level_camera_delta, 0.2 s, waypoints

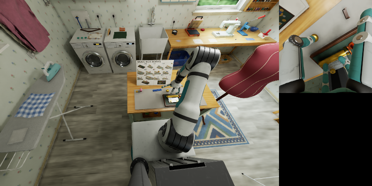R 372 843 576, 0 100 0, 10 0 -100, 88, tips 0 -58 147, 112 -36 130, 30 41 147, -28 38 147, -112 -37 129. Base. Camera 941, 1 84 54, 100 -1 0

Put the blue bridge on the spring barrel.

R455505515500503500468t500516497i501500498m489485486r511485485l501500501 B500500500
